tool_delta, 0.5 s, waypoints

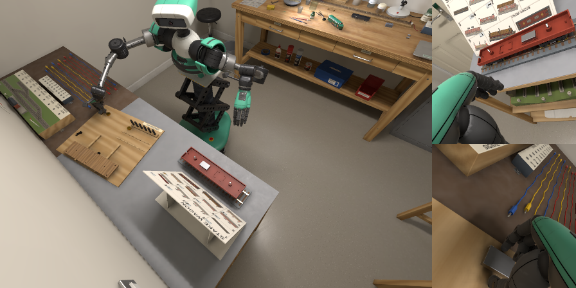R -816 963 924, 0 100 -1, -88 0 48, 25, tips 15 19 124, 15 74 125, 7 44 74, -10 40 66, -21 39 59. L 71 797 697, 0 100 1, 26 -1 97, 96, tips 15 12 123, 21 -106 124, 4 -106 125, -13 -107 122, -28 -104 102. Base. Camera 1826, -5 84 55, 100 5 0

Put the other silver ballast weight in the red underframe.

R500500502500500500493t500505500i500496500m500500499r500500500l501499499 L500500500 B500500500
